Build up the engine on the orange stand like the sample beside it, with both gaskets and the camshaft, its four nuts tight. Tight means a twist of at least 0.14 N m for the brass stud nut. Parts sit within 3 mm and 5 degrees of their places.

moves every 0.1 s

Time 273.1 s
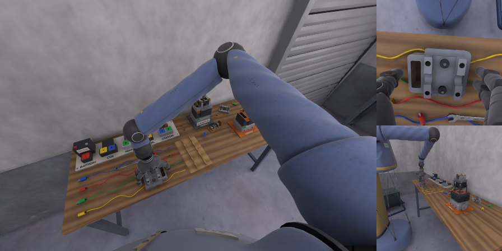C548 R454690329499600500409499459145t500416677i515582678m485583678e538555375 E496547

R499504499
R499505499
R499505499
R500505499
R500503499
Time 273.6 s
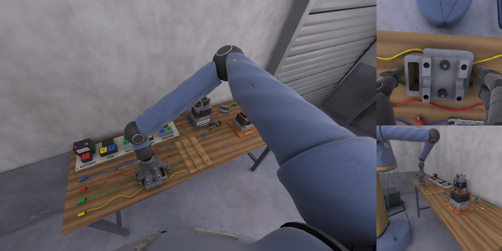C548 R454693329499600500409499459145t500416677i515582678m485583678e538558374 E496547

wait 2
Rt500506500i500495500m500495500
hold
Ri500495500m500495500
Rt500502500i500495500m500495500
Rt500501500i500495500m500495500
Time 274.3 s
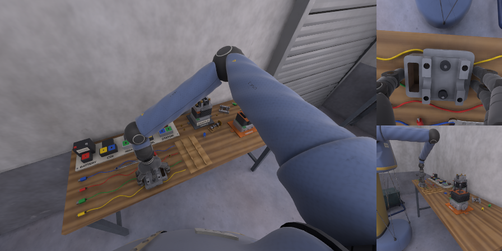C548 R454694329499600500409499459131t500422677i515575678m485576678e538558374 E496547

Rt500502500i500495500m500495500
Rt500503500i500495500m500495500
Rt500503500i500495500m500495500
Rt500503500i500499500m500495500
Rt500504500i500501500m500500501
Rt500506501i500494501m500495501
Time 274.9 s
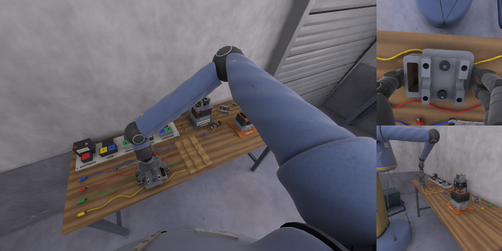C548 R454694329499600500409499459124t500425677i515572678m485571678e538558374 E496547

Rt500518502i500484502m500485502
Rt500530501i500474501m500474501
R499500499t500532501i500473501m500473501
R499498499t500534500i500473500m500473500
R499492499
R500485500500498500500e501486500
